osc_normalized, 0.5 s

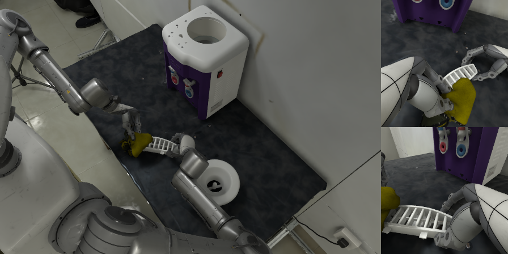R 482 -26 28, -21 53 -82, 93 36 0, 40, tips 14 21 134, 25 79 136, 7 76 135, -11 72 131. L 410 92 97, -36 -64 -68, -86 -5 51, 5, tips 15 -32 135, 26 -52 135, 9 -55 137, -11 -47 129. Base. Camera 100 -424 1088, 41 32 -85, 64 -77 1

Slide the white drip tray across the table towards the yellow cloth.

[0.000, -0.002, 0.000, 0.000, 0.000, 0.000, 0.51, 0.000, 0.000, 0.000, 0.000, 0.000, 0.000, 0.000, 0.000, 0.000, 0.000, 0.000, 0.000, 0.120, -0.141, -0.203, 0.000, 0.000, 0.000, 1.00, 0.000, 0.000, 0.000, 0.000, 0.000, 0.000, 0.000, 0.000, 0.000, 0.000, 0.000, 0.000, 0.000, 0.000, 0.000]
